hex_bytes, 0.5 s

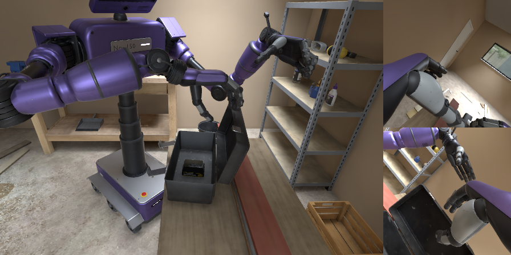R 131 384 829, 44 90 -2, 85 -40 34, 83, tips 26 27 217, 37 137 219, 7 137 219, -22 137 213, -48 141 191. L 391 200 940, -52 32 -79, -82 6 57, 168, tips 26 18 216, 37 -182 218, 7 -183 219, -22 -184 213, -49 -181 180. Camera 733, 1 49 87, 100 -2 0

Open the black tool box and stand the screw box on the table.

94F5547FB88387A37074B80B7D980080082F80080083180180081A800800827800800801800800800800000800800800800800800800800800800800800800800800
